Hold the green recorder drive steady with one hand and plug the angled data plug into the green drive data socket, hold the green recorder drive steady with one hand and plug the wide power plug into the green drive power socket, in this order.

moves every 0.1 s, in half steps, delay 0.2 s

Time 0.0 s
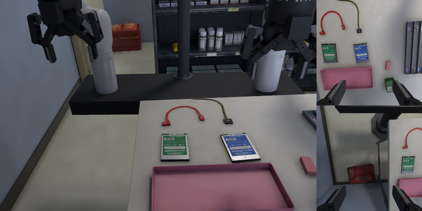C532 R453549378500600500600500494086e408461443 L559556362500600500600500494085e611462419

hold
R511508496499516502500e522490505 L499506507503496500500
R526522491497542500500e555478509 L499514517503488500500
R536528488494556501500e572474511 L498520524506482499494
R533528489495558503500e575478508 L497520529506478499500
R534526487495558503500e574484505 L497524531507476501495
R534524487494556501500e570488501 L496526533509474502500
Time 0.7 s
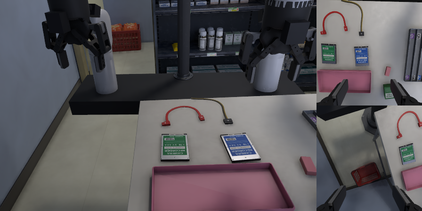C532 R458554376499600498593501463085e418457444 L558559365500600503600500504079e611462419

R533526489496554502500e567492498 L495526535509472502500
R532526490495552503500e565498494 L493528536509472502495
R532524490495552503500e563500493 L489528535509472502500
R532524490496552505500e564504489 L483528533507470504500
R533526489496552505500e567508486 L477526533509468505494
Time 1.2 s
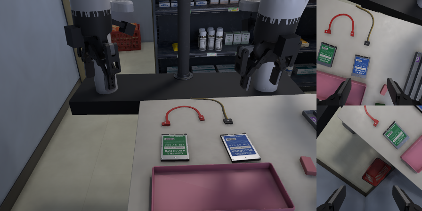C532 R467561373494600496561500420085e437455442 L557567375497599511595499530069e610461420

R533528489497552503500e573512485 L476524529509468505500
R533528489499554504500e577516483 L468524526509468505500
R536530488498558506500e584522481 L463524526509466508495
R540532487499562507500e595530480 L455524525508462509500
R540534487501566506500e602540478 L451524524508460509495
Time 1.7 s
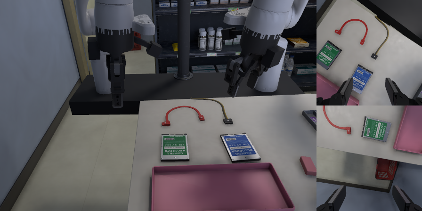C532 R477569370489599499512501401085e456458438 L549574383489598517581499558061e608461420

R540534487501566506500e603548479 L446522520508462509500
R538534485502566507500e602558478 L446522518507462511495
R540534487502566507500e600568477 L445520516507462511500
R540534487503566505500e596576476 L443518515507464511496
R540534487505566504500e586582473 L443518515504464511500
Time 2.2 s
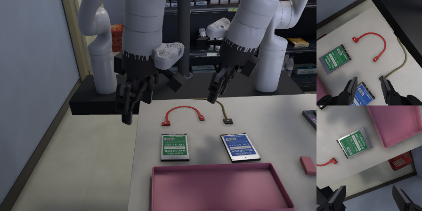C532 R488578367485598509450500413085e484470432 L535581389474595517554499584048e605462419

R538536485505564504500e575588469 L447518513503464513495
R536536488503560503500e558584471 L450516510501468511500
R533534489504554501500e531564469 L454516508502472510500
R529530488504552501500e510546466 L456514512501474508496
R527534489504550501500e507546470 L458516509499472510500
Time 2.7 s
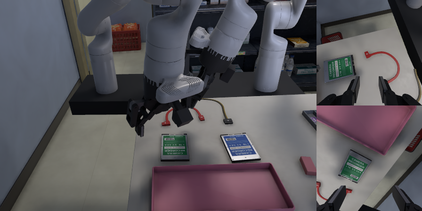C532 R499587363490598520409499458085e506492425 L520586392461591510524500597038e601462419

R529538490506550499500e506544471 L458514509499472510500
R526542491504546498500e502536476 L461518509501474508497
R515542494501528498500e503526484 L458520509498476509500
R505538497501510498500e504518493 L462524508498476509500
R500522500 L474526507498482506500
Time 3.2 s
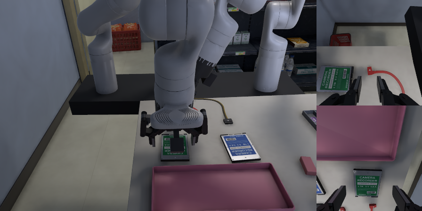C532 R507597361500597526400499501085e509505417 L508591395452588500499499600031e595462419

L486528504497490503500
R500498500498500499500 L493526502499496502500
L499520502
L499510502
hold
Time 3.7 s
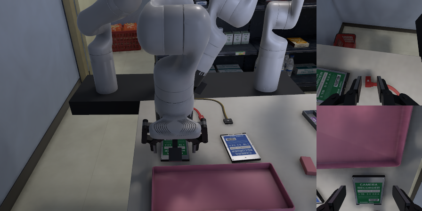C532 R507601360501597526400500504085e509508416 L503598396449586493487500599031e588465416

hold
R500502500 L501502498
R500508500 L501508498
R502516501500500500495 L501516498
R502520501 L500520500
R502518501500500500492 L500518500
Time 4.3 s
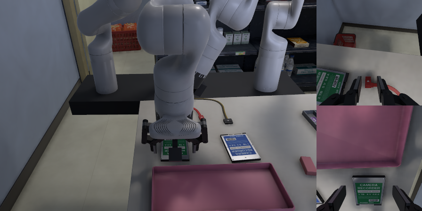C532 R507601360501597526400500504085e510508416 L503599396449586493487500599031e588467414

R500512500 L500512500
R498508499 L500508500
hold
hold
hold
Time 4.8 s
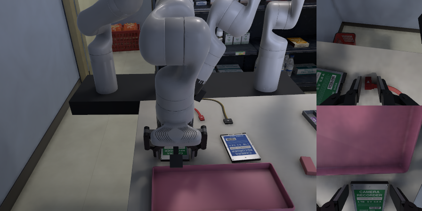C532 R508605360501597526400500504077e510509416 L503603396449586493487500599031e587469411

R500500500500500500460 L500500500500500500469
R500500500500500500460
R500500500500500500460
R500500500500500500490
R500500500500500500490
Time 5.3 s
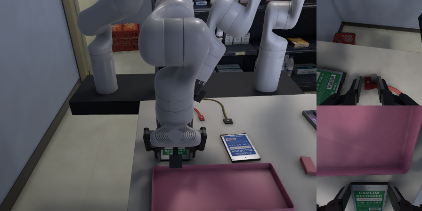C532 R508606360501597526400500504069e510510416 L503603396449586493487500599031e587470411

R500500500500500500490
hold
hold
L500496500
L500490500
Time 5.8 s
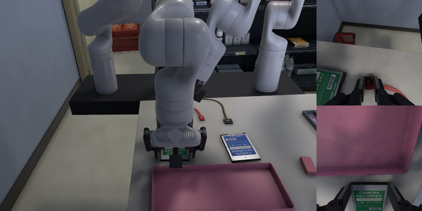C532 R508606360501597526400500504069e510510416 L503603396449586493487500599018e587470411

L498482499
L498476499
L500478500
L500488500
hold
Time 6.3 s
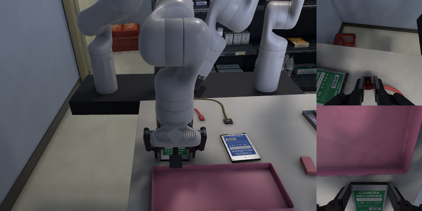C532 R508606360501597526400500504069e510510416 L503599396449586493487500599018e588467414

hold
hold
hold
R492498509500526500500 L516500493500478500500
R483496517500554500500e501480514 L534498484500458500500
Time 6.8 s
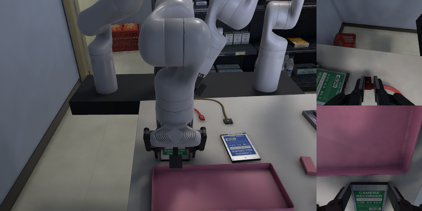C532 R508606360501597526400500504069e510510416 L503598396449586493487500599018e588466415

R478496520500564500500e503476518 L540494484500452500500
R482496521500564500500e503476521 L541496482498450499500
R484498526500562500500e508476525 L540498484498450499500
R485500527500558500500e509478526 L540502484498450499500
R489502517500536500500 L534512484498458499500
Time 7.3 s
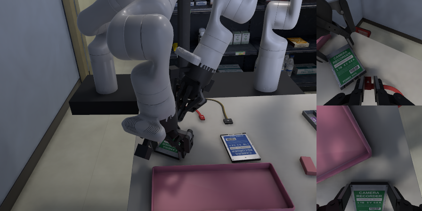C532 R503605365514597522415500552069e511505419 L512598392455586475450499587018e585461425

L525524489498470499500
R501500498 L515528494500484497500
L506522499
L502514501500498500500
hold
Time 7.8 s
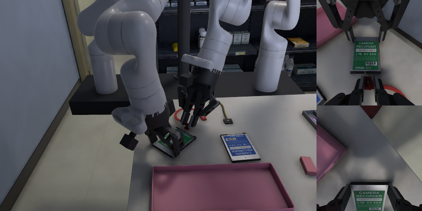C532 R501606368518597519428500570069e512502423 L518603389465586463428500569018e575461431

hold
hold
hold
hold
hold
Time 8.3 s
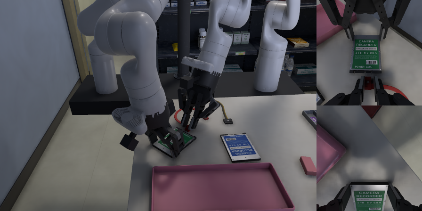C532 R501606368518597519428500570069e512502423 L519603389464586463427500569018e575462429

hold
hold
L501502498495502503500
L498500499491502508500
L496500499
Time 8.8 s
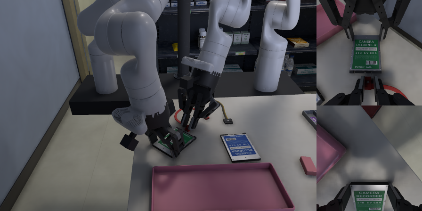C532 R501606368518597519428500569069e512502423 L519603389464585462428500569018e575462429

L493500496
L495500493
L497500495
hold
L497500497
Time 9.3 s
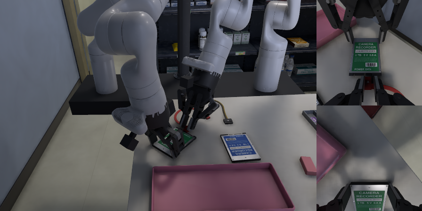C532 R501606368518597518428500569069e512502423 L518603388461583460428500569018e576463425

hold
hold
R505500504 L494500495499500502500
R505500507 L491500489
R509500511 L487500487497500503500
R513500513504500498500 L483500483
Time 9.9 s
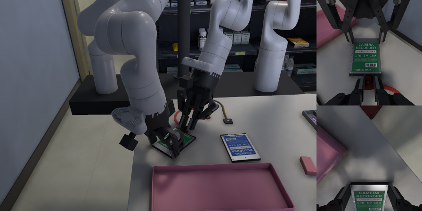C532 R501606368518597518428500570069e512502423 L517603388461583460428500569018e576463425

R518500515505498497500 L481500479495500503500
R520502517 L480500478
R523502519 L478500476495500506500
R523502519 L481500476e502514473
Le498514477
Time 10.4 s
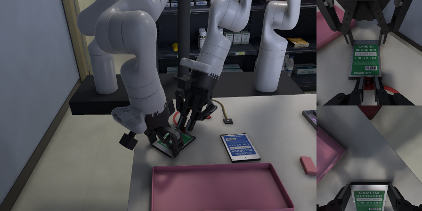C532 R501606368517597518429500570069e512502423 L516604387461583460428500570018e575464425

hold
hold
R518502515 L486498483495498503500
R515502510 L492498488496498502500
R510500506503498497500 L497498495497500500500
R506500502 L501498498
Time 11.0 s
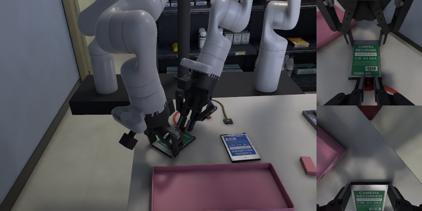C532 R501606368517597518429500570069e512501424 L516604387461583460428499570018e576464424

R500500500 L503498503500500500500
R497500497502500501500 L505498504
R498500499 L503500503
R498500499499500502500 L500502500500500500510
R497502500
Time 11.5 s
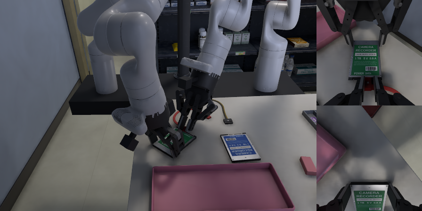C532 R502605368518596519428500569069e511502423 L516603387461583460428500569018e576464425

L500500500
R500500500
hold
hold
L500496500
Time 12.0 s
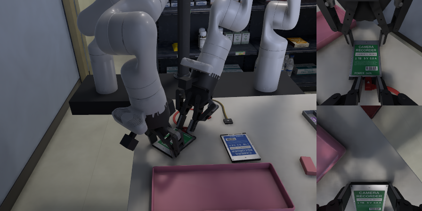C532 R501606368518597518428500570069e512502423 L516603387461583460428500569028e576464424

L505482504
L511470509500498500497
L518474513503492497500
L525486513505484494500
L528488513505482494500
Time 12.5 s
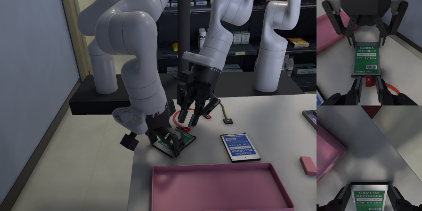C532 R501606368518597518428500569069e512502423 L518599388462583460427500568028e578461429

L528490513505480494497
L524494509505482494500
L518498507505486497500
L516500506505488497500
L516502506504488495500
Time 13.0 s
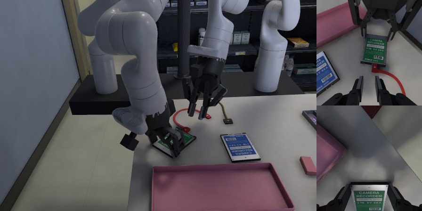C532 R501606368518597519428500569069e512502423 L525596391472587459417500556024e572456447

L512500505503488497500
L515502504505488497500
L515502507505488497500
L516500506503488497500
L516500506503488497500
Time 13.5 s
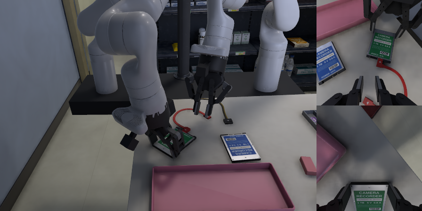C532 R501606368518597519428500569069e512502423 L529596393478589460411499546024e563457461

L515500504504488495497
L522502508507482495500
L534500513511472496500
L541502516514468496500
L543502518515466494500
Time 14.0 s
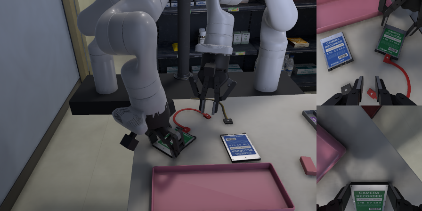C532 R501606368518597519428500569069e512502423 L534596395487592462405500532022e554461473

L549504520517462496500
L549508520517460496500
L537518515513470497500e464526496
L519522508508484499500
L510516503
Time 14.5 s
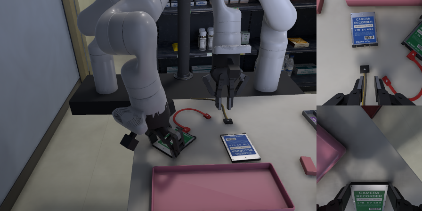C532 R501606368518597518428500569069e512502423 L546596401500596473400500499021e545467481

L503504500500498500500
hold
L500500500
L498502499
L498510499
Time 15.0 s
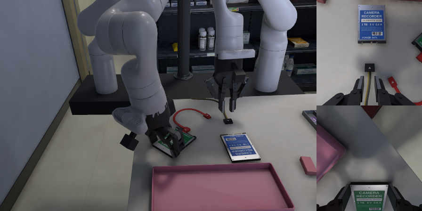C532 R501606368518597518428500569069e512502423 L548599401501597476400500494021e542469479

L500518500
L500520500
L500516500
L500512500
hold
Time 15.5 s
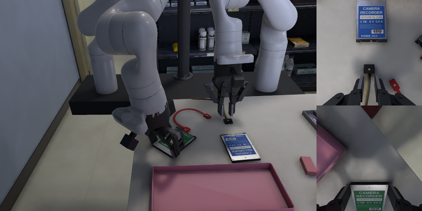C532 R501606368518597518428500569069e512502423 L548603401502597476400500494021e540470477

L500502500
L500502500500500500479
hold
hold
hold
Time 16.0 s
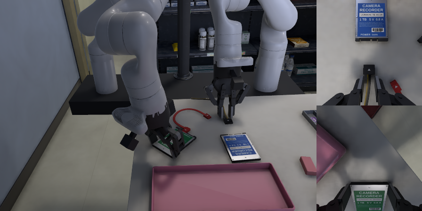C532 R501606368518597518428500569069e512502423 L548604401502597476400500494021e540470476

hold
hold
hold
L500496500
L500492500
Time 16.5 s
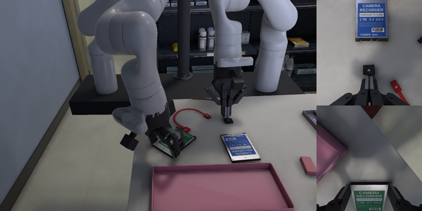C532 R501606368518597518428500569069e512502423 L548604401502597476400500494000e540471476

L500486500
L500480500
L500484500
hold
L500500500
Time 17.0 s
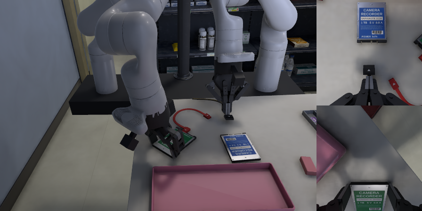C532 R501606368518597518428500569069e512502423 L548600401501597476400500494000e541469478

hold
hold
L485500493501514498500
L467498480503538500500
L455496473503552500500e521484453
L452496470503554500500e517488452
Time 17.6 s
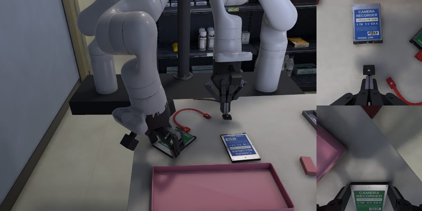C532 R501606368518597518428500569069e512502423 L546600400500597476400500502000e542469477

L451498472502556501500e517490449
L452498470502556501500e517492446
L452502473503554500500e512498445
L455508473503550500500e504504446
L470518483502536501500e498508456
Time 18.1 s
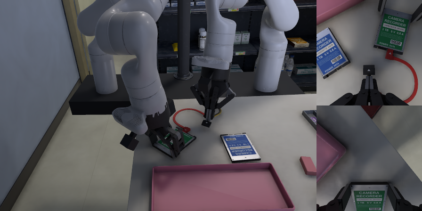C532 R501606368518597518428500569069e512502423 L532600392489598481415501553000e546466464

L488522493502516501500
L498518499
L500508500499500502500
hold
hold
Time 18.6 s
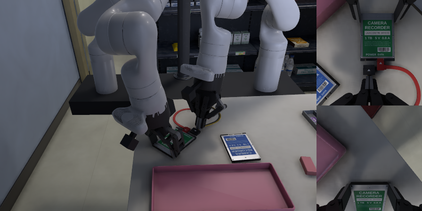C532 R501606368518597518428500569069e512502423 L527604389486598485428500570000e545469454

hold
hold
L497500500
L493500499501500498500
L491500498
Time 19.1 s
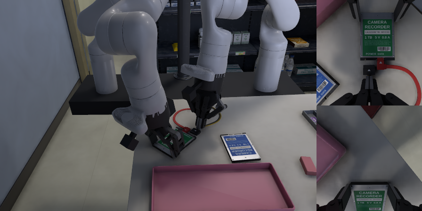C532 R501606368518597518428500569069e512502423 L527604389486598485428500570000e545468454

L494500498501500498500
L496500499
L494500498e506498492
L494500495e510496488
L495498493e509496489
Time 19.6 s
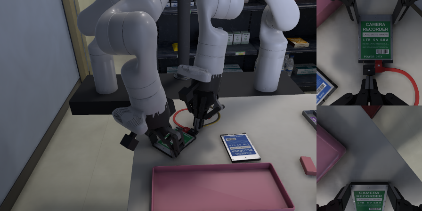C532 R501606368518597518428500569069e512502423 L525604389487598486428500570000e544470454

hold
L497498497
hold
hold
L500502500497500503500
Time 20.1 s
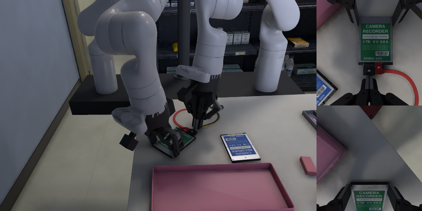C532 R501606368517597518428500570069e512502423 L525604388487598486428500570000e545469453

hold
hold
L498500499499500502500
hold
hold
